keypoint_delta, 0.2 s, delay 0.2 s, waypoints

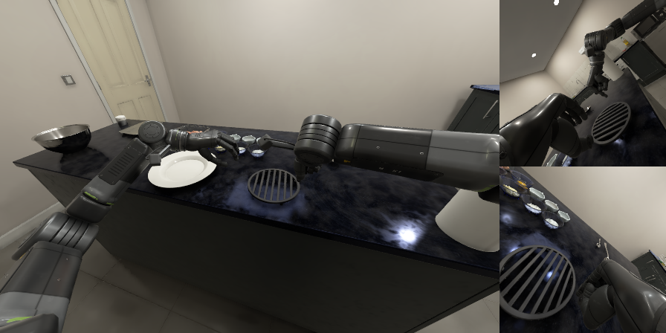R 139 324 396, 3 100 7, 30 -8 95, 0, tips 21 45 81, 17 48 125, 6 43 75, -10 40 66, -22 39 60. L -76 279 448, 60 79 12, -80 61 2, 30, tips 15 -24 124, 21 -69 126, 4 -69 125, -12 -70 122, -28 -72 109. Camera 1297, -2 57 82, 100 4 0

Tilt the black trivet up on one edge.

R496530501500500502500500502t500500500i500500500m500500501r500500501l500500500 L525545505518492496518480475t500500500i500500500m500500500r500500500l500500500
